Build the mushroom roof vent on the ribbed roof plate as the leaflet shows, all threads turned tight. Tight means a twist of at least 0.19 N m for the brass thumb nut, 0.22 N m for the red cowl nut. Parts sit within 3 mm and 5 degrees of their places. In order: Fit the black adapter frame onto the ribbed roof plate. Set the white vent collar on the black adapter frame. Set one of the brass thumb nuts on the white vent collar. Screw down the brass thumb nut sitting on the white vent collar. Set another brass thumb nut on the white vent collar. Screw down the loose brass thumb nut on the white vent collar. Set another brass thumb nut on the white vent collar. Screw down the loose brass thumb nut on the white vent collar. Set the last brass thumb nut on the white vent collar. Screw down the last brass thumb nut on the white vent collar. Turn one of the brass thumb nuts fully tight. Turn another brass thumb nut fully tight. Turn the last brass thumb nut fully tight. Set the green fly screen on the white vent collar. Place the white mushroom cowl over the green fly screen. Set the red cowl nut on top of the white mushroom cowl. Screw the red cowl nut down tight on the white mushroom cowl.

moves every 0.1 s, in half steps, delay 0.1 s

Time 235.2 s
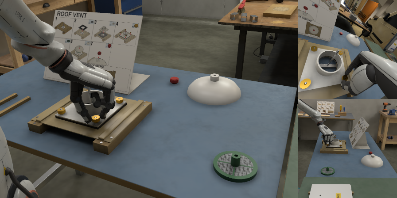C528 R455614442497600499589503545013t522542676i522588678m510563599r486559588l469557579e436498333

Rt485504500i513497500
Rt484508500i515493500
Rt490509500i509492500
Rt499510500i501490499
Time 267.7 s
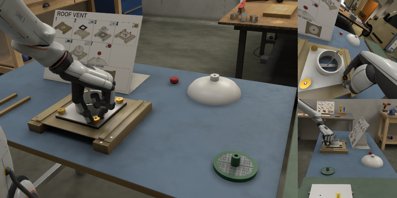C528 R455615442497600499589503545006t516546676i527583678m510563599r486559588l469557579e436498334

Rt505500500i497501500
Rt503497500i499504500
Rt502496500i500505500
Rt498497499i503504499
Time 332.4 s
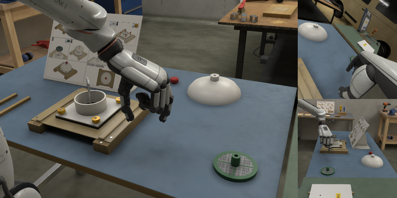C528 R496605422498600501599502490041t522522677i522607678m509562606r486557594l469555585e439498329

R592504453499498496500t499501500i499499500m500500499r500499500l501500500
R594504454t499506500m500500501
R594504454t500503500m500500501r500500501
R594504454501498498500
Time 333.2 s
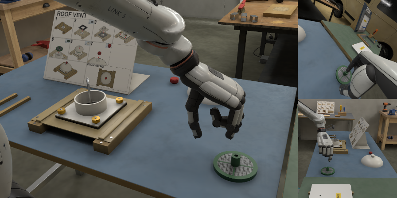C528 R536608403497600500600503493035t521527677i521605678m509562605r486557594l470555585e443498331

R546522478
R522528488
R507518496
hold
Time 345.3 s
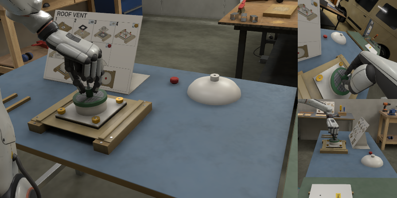C528 R448602464502600499600498493008t521545677i522586679m510564589r486561580l469560572e430508364

Rt500497500m500500503r500496504l500500504
Rt500499500m499498510r500498508l500498505
Rm499499506r500499506l501497508
Rm499499509r500500504
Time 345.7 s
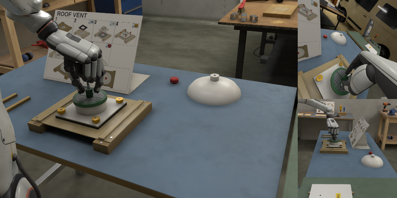C528 R448602464502600499600498493014t521542677i521591679m510563593r486557584l469559576e430508364

Ri500499499m500500508r500500503l500500504
Rr500500503l501500503
Rr500500503
Rm500500502r500500503
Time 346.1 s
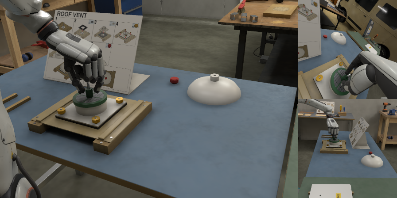C528 R448602464502600499600498493012t521542677i522591678m509562604r486558590l469557583e430508364

Rr500500503l500499501
R501490498i500499500m499500501e501490498
R501476498e501476498
R501460498l501500500e501462498
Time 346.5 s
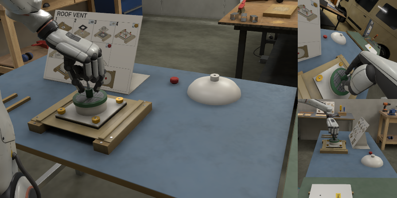C528 R448601464502600499600498493012t521542677i522590678m509562605r486558594l469555585e430507364

R501448496e501456498
R501444496i501500500e501454496
R501448498m499500500e501456498
R501456498e500458500
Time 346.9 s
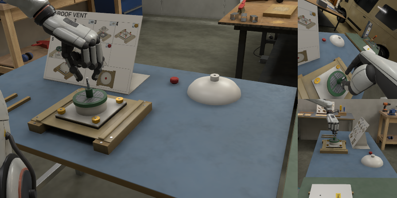C528 R448590464502600500600498493012t521542677i523590678m508562606r486558594l470555585e430498364

R501460498e500458500
R501458498e500458500
R501456498m499500500e501458498
R501460496e500460500
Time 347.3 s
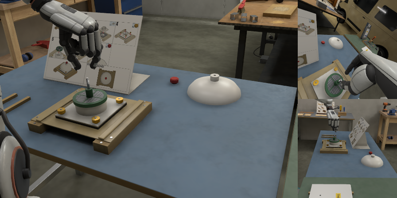C528 R448581464502600500600498493012t521542677i523590678m508562606r486558594l470555585e430489364

R501472496e499462502
R501486498i501500500m499500500e499478502
R501498498m498500500
Ri501500500
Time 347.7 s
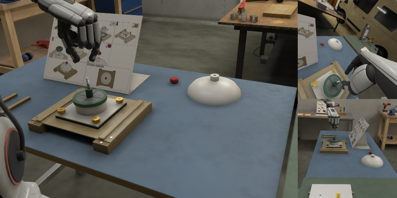C528 R448576464502600499600498493012t521542677i524590678m507562606r486558594l470555585e430482364

hold
Ri500501500m499500500
R507498498502498501500t500497500i502505500m499500500
R533504507502492501500t500491500i502510500m498500500
R565510521500486500500t500486500i502515501
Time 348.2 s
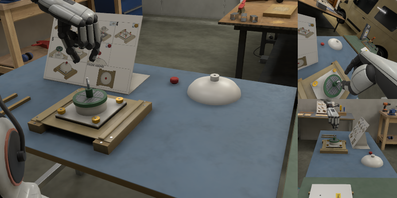C528 R448576464502600500600498494013t521542677i526590678m505562606r486558594l470555585e430482364

R589516530500482500500i500512500
R601518533502480501500
R605518534502480501500
R605518534502480501500i499500500
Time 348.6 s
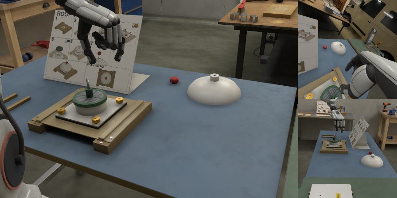C528 R465580470501600499600499506034t521529677i528605678m504562606r486558594l470555585e435483366

R605518534504478499500
R607520534504478499500
R605518534504478499500i499499500
R605518534502478499500m501500500
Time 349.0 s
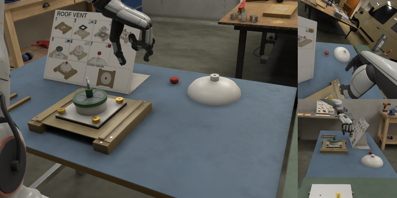C528 R490586480500600499597500524035t521528677i528606678m504562606r486558594l470555585e445486372

R605518532502480499500
R607518534504480499500
R607518534504478499500i499499500
R605518534504478499500
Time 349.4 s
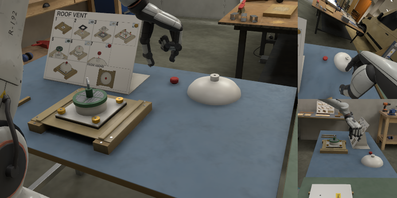C528 R509590487499600499593501537035t521528677i527606678m505561605r486558594l470555585e453491377

R605520534504480499500i498499500
R606520536504478499500m501500500
R608520537504478499500
R607518534505480497500i499499500
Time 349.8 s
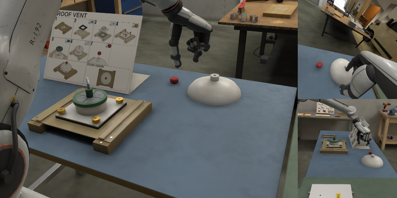C528 R531594495499600499585502552035t521528677i526606678m505561605r486558594l470555585e465501384

R595522531505482497500i499499500
R582526527504484499500
R555530518502488499500i498499500
R527530508502494499500i500499500m501501501
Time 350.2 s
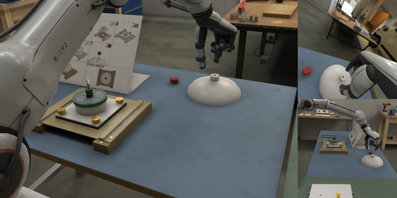C528 R552600503498600500577501564034t521528677i525606678m506561605r486558594l470555585e477517390

R508516502i499499500
R502504501
R500496500502500499500
Ri499499500
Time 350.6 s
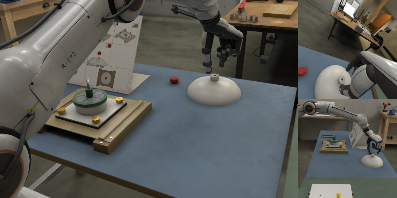C528 R555604504499600500575501566035t521528677i524606678m507562606r486558594l470555585e480522392

R499502498t500503500i498498500m501500500
R499520498501500498500t500504500i498496500m502500500
R496538499i498495500
R496542499t500503499i499497499
